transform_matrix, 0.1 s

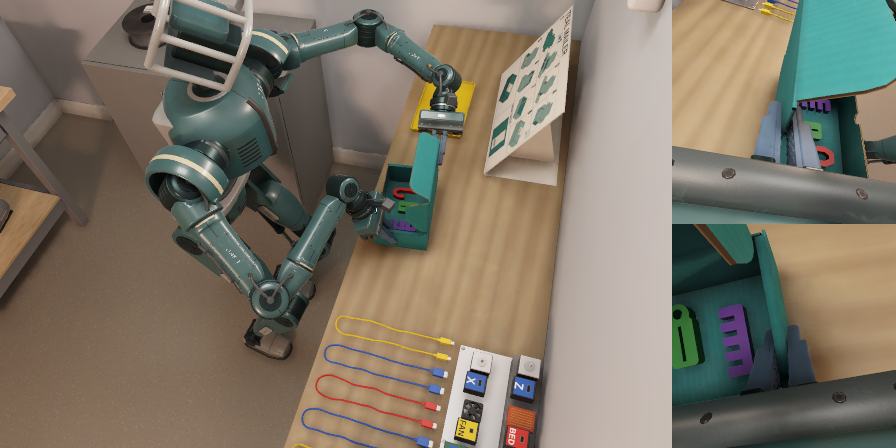R 483 -70 40, 55 7 -83, 11 -99 -1, 9. L 546 114 145, 10 -86 -50, -99 -11 -1, 7. Base. Camera 702 -816 1198, -26 52 -81, 94 33 -9
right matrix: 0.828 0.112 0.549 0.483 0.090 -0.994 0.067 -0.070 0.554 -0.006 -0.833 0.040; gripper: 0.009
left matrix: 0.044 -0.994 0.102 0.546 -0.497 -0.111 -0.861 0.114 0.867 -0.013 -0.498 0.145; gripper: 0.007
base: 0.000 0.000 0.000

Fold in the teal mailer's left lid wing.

right matrix: 0.827 0.119 0.550 0.483 0.097 -0.993 0.069 -0.069 0.554 -0.003 -0.832 0.040; gripper: 0.000
left matrix: 0.051 -0.992 0.118 0.544 -0.497 -0.128 -0.858 0.116 0.866 -0.015 -0.500 0.146; gripper: 0.024
